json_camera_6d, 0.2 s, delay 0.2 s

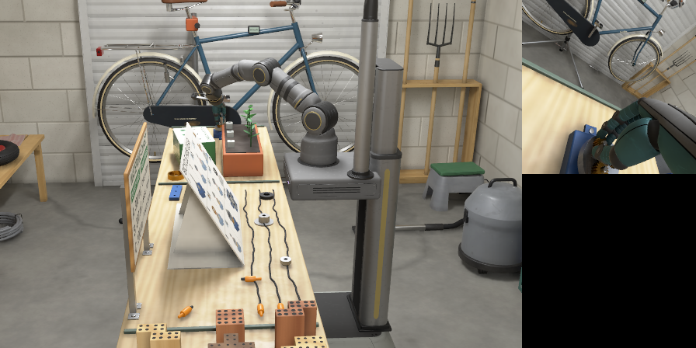R -176 -218 2656, -2 93 36, 40 -32 86, 8, tips 14 28 105, 20 48 106, 6 50 105. Base. Camera 766, 0 -94 -34
{"arm": {"position": [-0.176, -0.218, 2.656], "rotation": [-0.916, -0.160, 0.367, 0.400, -0.323, 0.858], "gripper": 0.008, "thumb": [0.014, 0.028, 0.105], "index": [0.020, 0.048, 0.106], "middle": [0.006, 0.050, 0.105]}, "base": [0.000, 0.000, 0.000]}

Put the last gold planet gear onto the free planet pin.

{"arm": {"position": [-0.176, -0.218, 2.656], "rotation": [-0.916, -0.160, 0.367, 0.400, -0.323, 0.858], "gripper": 0.008, "thumb": [0.013, 0.027, 0.105], "index": [0.020, 0.049, 0.105], "middle": [0.006, 0.051, 0.105]}, "base": [0.000, 0.000, 0.000]}
